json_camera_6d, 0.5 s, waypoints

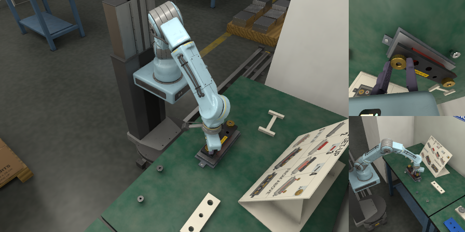R 133 105 917, 2 70 72, -9 -71 70, 32. Base. Camera 1630, -2 -70 -72
{"arm": {"position": [0.133, 0.105, 0.917], "rotation": [-0.996, 0.078, -0.047, -0.089, -0.713, 0.696], "gripper": 0.032}, "base": [0.000, 0.000, 0.000]}

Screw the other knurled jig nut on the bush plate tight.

{"arm": {"position": [0.132, 0.107, 0.915], "rotation": [-1.000, 0.017, 0.014, -0.003, -0.714, 0.700], "gripper": 0.001}, "base": [0.000, 0.000, 0.000]}
